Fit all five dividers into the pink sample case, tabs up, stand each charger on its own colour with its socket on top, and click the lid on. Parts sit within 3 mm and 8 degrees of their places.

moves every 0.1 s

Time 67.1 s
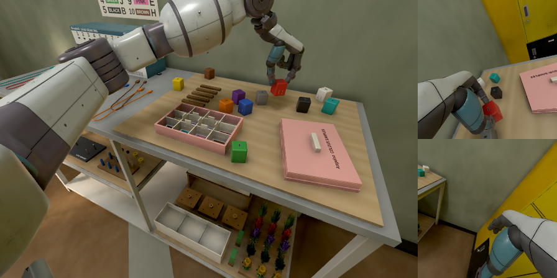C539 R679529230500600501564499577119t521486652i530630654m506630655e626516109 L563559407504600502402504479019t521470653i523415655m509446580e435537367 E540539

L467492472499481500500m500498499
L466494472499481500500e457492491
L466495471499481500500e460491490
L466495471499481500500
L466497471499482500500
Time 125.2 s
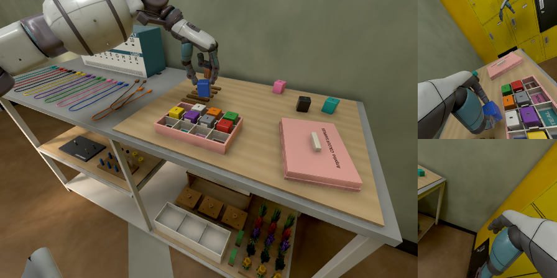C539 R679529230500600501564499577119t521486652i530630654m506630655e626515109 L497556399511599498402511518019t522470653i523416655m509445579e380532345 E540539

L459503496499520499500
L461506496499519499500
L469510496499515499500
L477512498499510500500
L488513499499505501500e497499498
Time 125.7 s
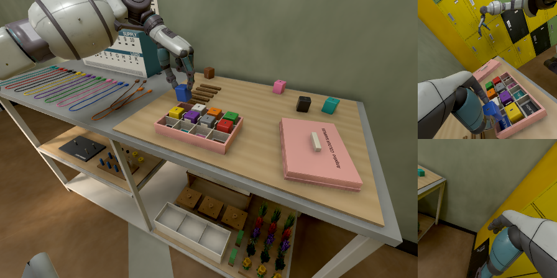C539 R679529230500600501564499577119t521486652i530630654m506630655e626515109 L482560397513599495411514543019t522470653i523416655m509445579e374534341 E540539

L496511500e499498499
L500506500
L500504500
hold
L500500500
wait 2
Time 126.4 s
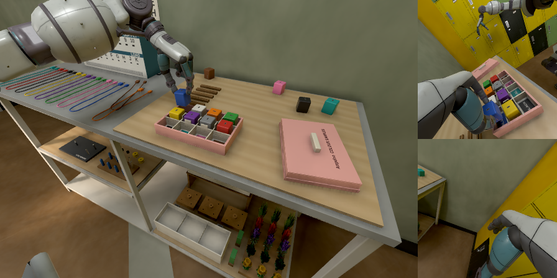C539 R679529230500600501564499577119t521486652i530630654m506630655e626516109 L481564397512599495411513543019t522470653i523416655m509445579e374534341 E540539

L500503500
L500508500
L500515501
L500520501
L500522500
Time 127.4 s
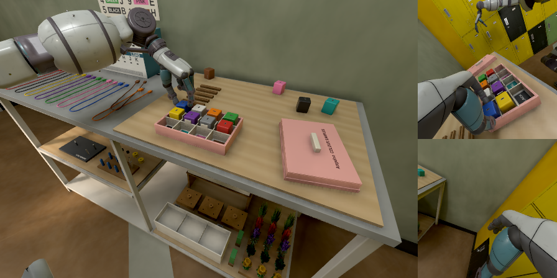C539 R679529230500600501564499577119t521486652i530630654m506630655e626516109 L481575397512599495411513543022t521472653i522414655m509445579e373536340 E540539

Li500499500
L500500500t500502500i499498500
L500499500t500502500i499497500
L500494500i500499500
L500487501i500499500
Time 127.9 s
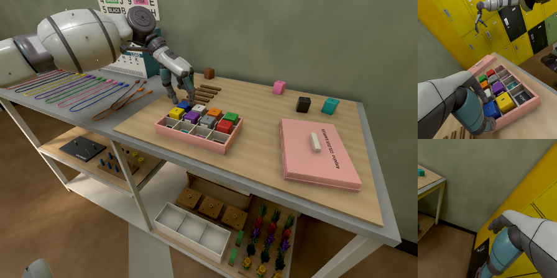C539 R679529230500600501564499577119t521486652i530630654m506630655e626516109 L481573397512599495411513543025t521474653i522411655m509445579e373536340 E540539

L502481509500497500500t500504500i499496500m500500505
L505478519500493500500i499495500m500500507
L508480532500487501500m500501509
L511484542500483502500m500500508e516493513
L512488548500480502500m500500506e520494514
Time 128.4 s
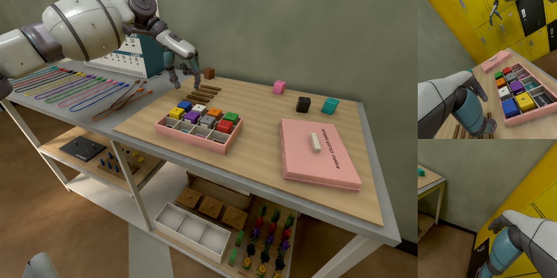C539 R679529230500600501564499577119t521486652i530630654m506630655e626516109 L485564412511599496404512525031t521477653i521407655m509446590e378534344 E540539

L513489549500480501500e521494515
L513493550501480501500
L513494551501479502500m500499501
L514496551501479502500
L514497551501480502500
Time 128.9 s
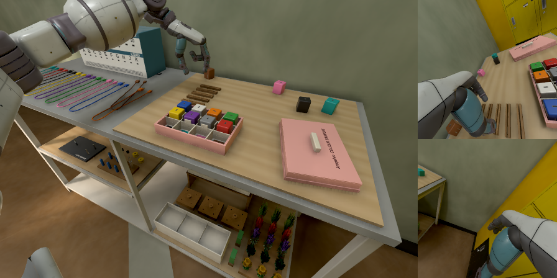C539 R679529230500600501564499577119t521486652i530630654m506630655e626515109 L491560438509600498401509489031t521478653i521406655m509445593e391531352 E540539

L513499551502480502500
L513499551502479502500e530493514
L513500551502479502500e532491513
L514501551502479501500e536489515
L514504551501480502500
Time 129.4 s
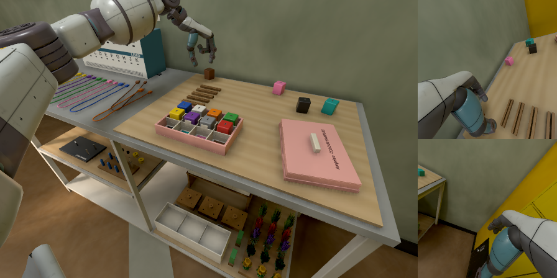C539 R679530230500600501564499577119t521486652i530630654m506630655e626515109 L498561464506600500411506455032t521478653i521406655m509445593e409528360 E540539

L513505551501480502500
L514506550502480502500
L512509546502481502500
L510512536502486502500
L506514525502492502500
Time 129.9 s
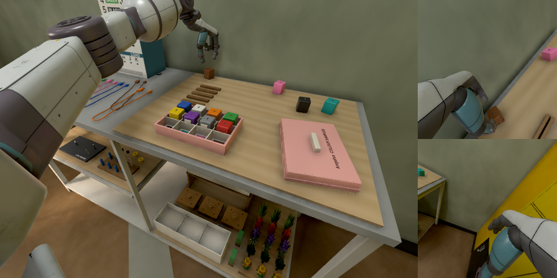C539 R679529230500600500564499577119t521486652i530630654m506630655e625515109 L504565486504600501427503431032t521478653i521406655m509445593e435526366 E540539

L503513513
L500509505
L499505501
hold
hold
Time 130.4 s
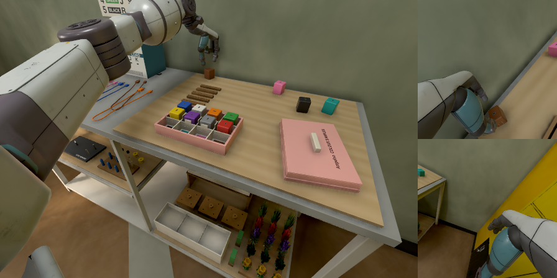C539 R679529230500600501564499577119t521486652i530630654m506630655e626516109 L504568488503600503428504430032t521478653i521406655m509445593e439527367 E540539

hold
hold
L501505500
L501509500
L501514500
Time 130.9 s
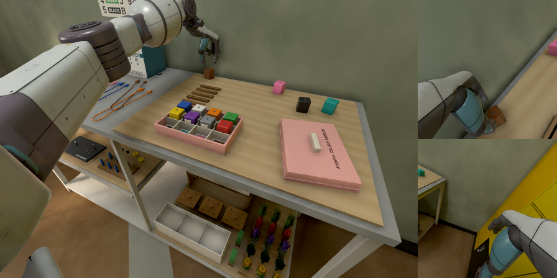C539 R679529230500600501564499577119t521486652i530630654m506630655e626516109 L504570488503600503428504430032t521478653i521406655m509445593e439528367 E540539

L500516500t500498500i500503500e497504501
L500515500t501495500i501506500
L499511500t500495500i501506500
L500507500t500495500i501506500
L500505500t500496500i501506500
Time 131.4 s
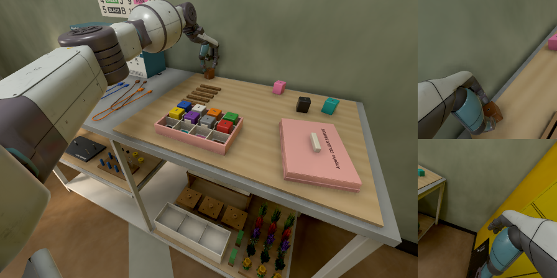C539 R679529230500600501564499577119t521486652i530630654m506630655e626516109 L504576488503600503428504430022t521472653i523414655m509445593e438530367 E540539

Lt500496500i500506500
Lt500499500i500502500
Lt500495499i500505499m500500499
Lt501491498i502509498m500501496
Lt501488497i502512497
Lm500500496
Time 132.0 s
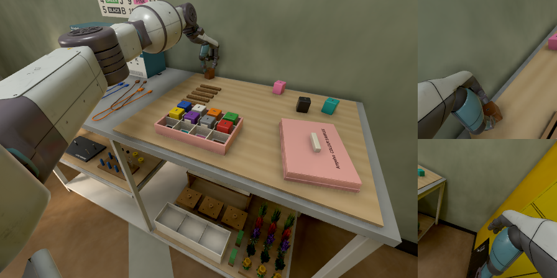C539 R679529230500600501564499577119t521486652i530630654m506630655e626516109 L504577488503600503428504430019t521471653i523416655m509446589e438531367 E540539

L500497500t501487498i501513497m500500496
L500491500m500500496
L500483495500501500500m500500496
L500477486500503500500
L500475475500507500500m500500496
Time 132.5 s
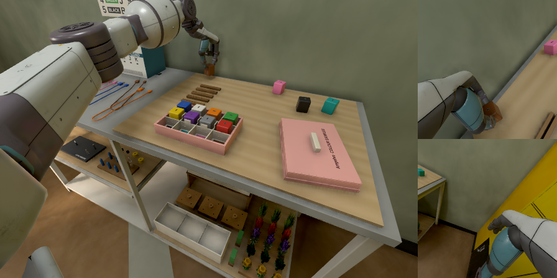C539 R679529230500600501564499577119t521486652i530630654m506630655e625516109 L504570484503600503426504432019t521470653i523416655m509446583e435529366 E540539

L501476463500511499500
L502480453500514500500m500499497e455496490
L502483448499515500500e456496488
L503486445499515499500e460499489
L502491444498516499500e463503488
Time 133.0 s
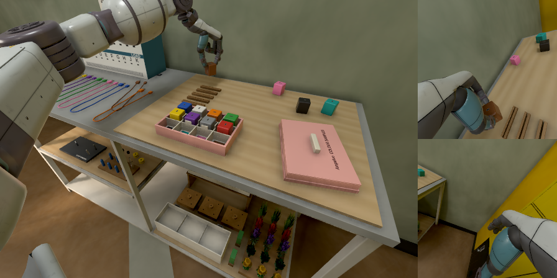C539 R679530230500600501564499577119t521486652i530630654m506630655e626517109 L506562460503600504412505452020t521470653i523416655m509445580e413528362 E540539

L503492444498516500500e466502487
L503493443498516500500e472503489
L503493443498516500500e473503488
L503492443498516499500e476500489
L502497443498516500500
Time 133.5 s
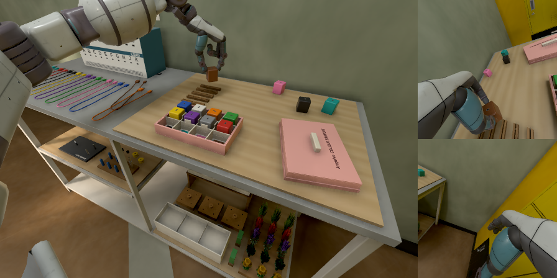C539 R679529230500600501564499577119t521486652i530630654m506630655e626516109 L507557430504600502403505477020t521470653i523416655m509445580e397528355 E540539

L504497443499516500500
L504498443499516500500
L503498443498516500500
L503499443498516500500
L503500443498516500500
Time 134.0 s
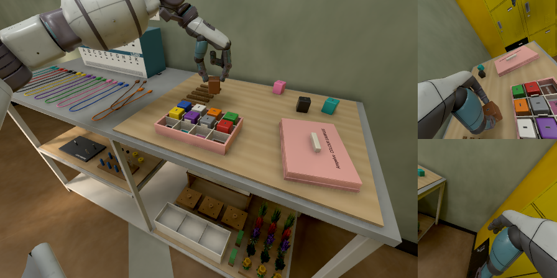C539 R679529230500600501564499577119t521486652i530630654m506630655e626516109 L508556401504600502400504505020t521470653i523416655m509445580e387530350 E540539

L503501443498515500500e488500493
L503501443498515500500e489499493
L503502443499516500500e491500494
L504503443499516500500e494501496
L504505445498515500500
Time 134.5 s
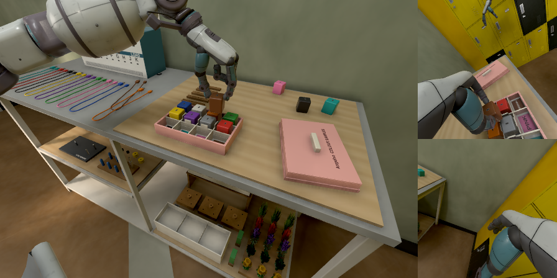C539 R679529230500600501564499577119t521486652i530630654m506630655e626516109 L510557372504600501405504531020t521470653i523416655m509445580e382530347 E540539

L503507449498515500500
L502509457499512500500
L502511469
L501511481
L501510492498501500500
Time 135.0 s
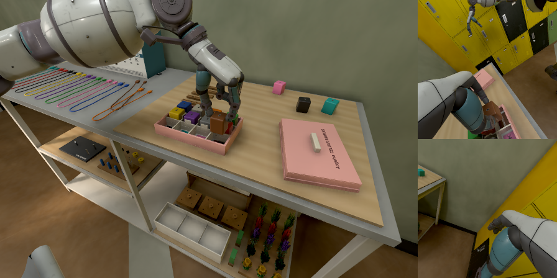C539 R679529230500600501564499577119t521486652i530630654m506630655e626516109 L511562355504600500410504543020t521470653i523416655m509445580e380532345 E540539

L500508499
L500506501
hold
hold
hold
L500503500500499500500
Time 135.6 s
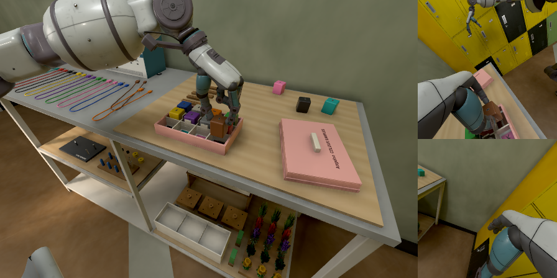C539 R679529230500600501564499577119t521486652i530630654m506630655e626516109 L511564355504600498410504544020t521470653i523416655m509445580e380532345 E540539

L499507500
L499515500
L500520500501500500500
L500522500
L500519500t501490498i502510498m500500499
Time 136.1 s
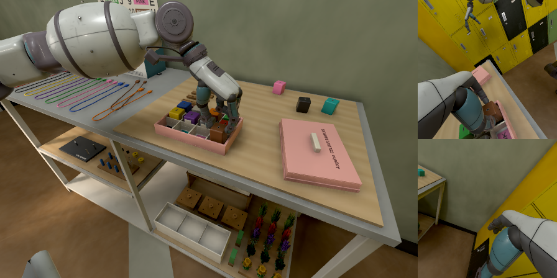C539 R679529230500600501564499577119t521486652i530630654m506630655e626516109 L511572355504600499410504543020t521470653i523416655m509445580e379534344 E540539

L500513500t500497499i500503499
L500507500t500501500i500499500m500500501
Lm500500501
Lt500501500
Li500499500
Lt500503500i499497500
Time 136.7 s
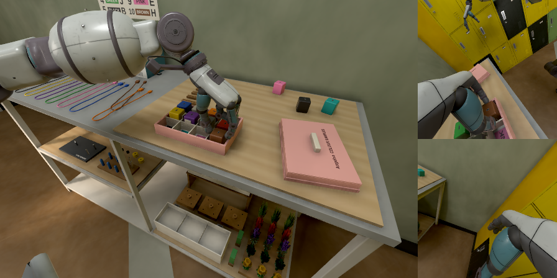C539 R679529230500600501564499577119t521486652i530630654m506630655e626516109 L511575356504600499410504543023t521473653i523414655m509445580e378535344 E540539

L500499500
L500493500i500497500m500500502
L500487501t501500500i500499500m500501507
L503480504t501502500i500496500m500500507e504492504
L507476509500498500500t500503500i499495500m500500507
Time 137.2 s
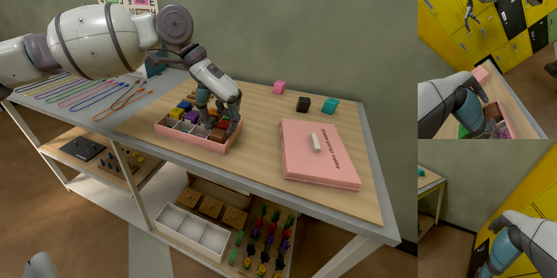C539 R679529230500600501564499577119t521486652i530630654m506630655e626516109 L511571356504600499410504543027t522475653i522410655m509445586e379533345 E540539

L517477522500492500500m500500506
L526483534500485500500
L533489542500481500500m500500503
L536491546500480500500
L536493547500480500500e531491517
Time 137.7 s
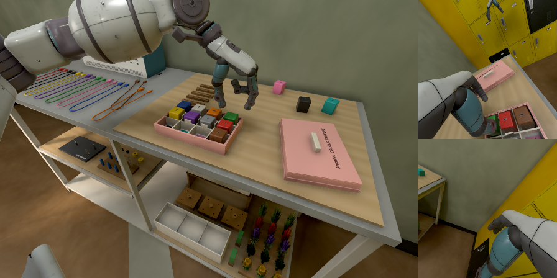C539 R679529230500600501564499577119t521486652i530630654m506630655e626515109 L524562373504600499402504520031t521478653i521406655m509446592e391530352 E540539

L536495547501480500500
L536496547502480499500
L536498547502479499500
L537498548501479499500e534491513
L537499547501479500500e539489513
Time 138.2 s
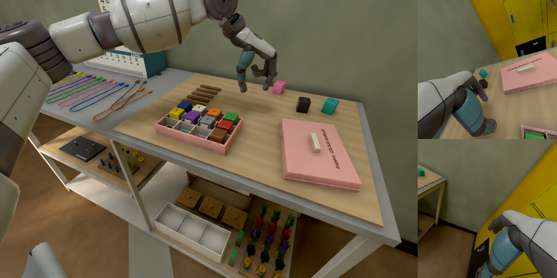C539 R679529230500600500564499577119t521486652i530630654m506630655e626516109 L542560397504600499401504484032t521478653i521406655m509446593e409527360 E540539

L537499547502480500500e540492512
L537501547502480499500e542493511
L536502548502479499500e543491509
L536502548502479500500e547492508
L536504547502479500500e551494507
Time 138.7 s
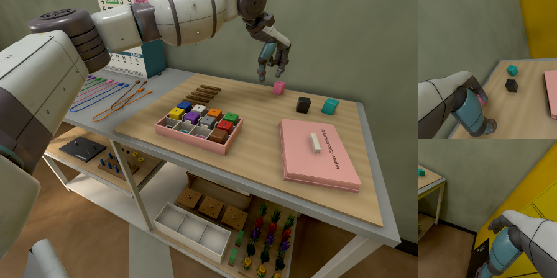C539 R679529230501600501564499577119t521486652i530630654m506630655e626516109 L561560422503600500413503450032t521478653i521406655m509446593e432522366 E540539

L537507546502480500500e551495504
L536506545502480500500e554496502
L532509541502482500500e552499500
L525511532502487500500e541501498
L516514522502493500500e529504499
